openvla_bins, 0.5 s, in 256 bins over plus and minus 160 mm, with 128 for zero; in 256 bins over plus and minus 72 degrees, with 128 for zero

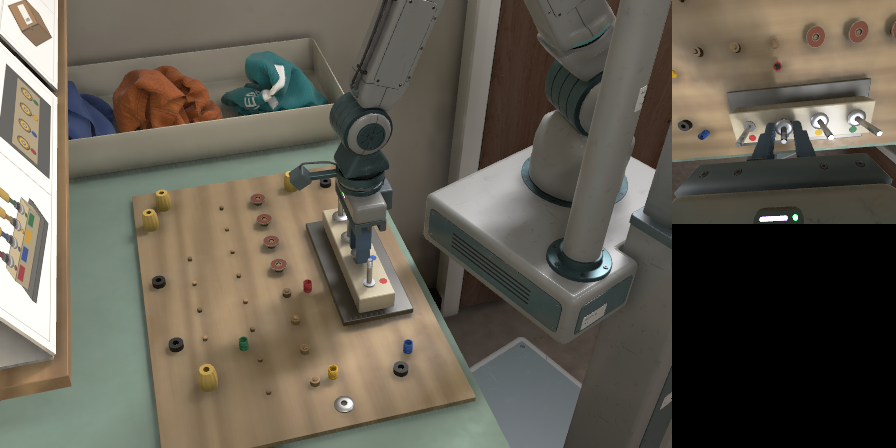R 36 37 1209, 1 77 63, -25 -61 75, 25. Base. Camera 867, 0 -78 -63

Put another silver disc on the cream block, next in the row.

128 133 132 128 128 128 46 128 128 128
